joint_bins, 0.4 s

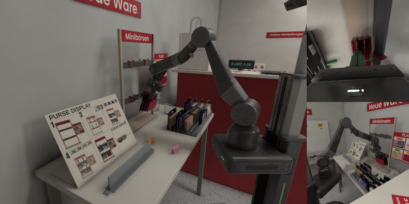R joints 38 42 70 4 49 -100, 526 -438 186, 28 -16 -95, 82 -47 33, 1. Torso joints 524. Base. Camera 534 813 524, -2 -96 -29, -100 2 1

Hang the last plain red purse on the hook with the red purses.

128 128 127 128 129 128 37 128 128 128 128
